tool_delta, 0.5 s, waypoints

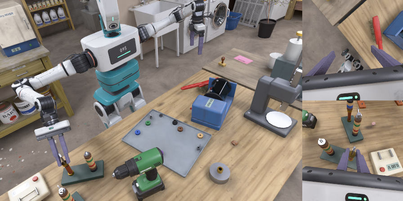R -433 711 491, 23 77 -60, -93 0 -36, 23. L 239 602 1230, 0 100 0, 20 0 -98, 128. Base. Camera 832, -6 64 77, 100 9 0

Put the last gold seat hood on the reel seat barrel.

R490499510500500500513 L500500500 B500500500
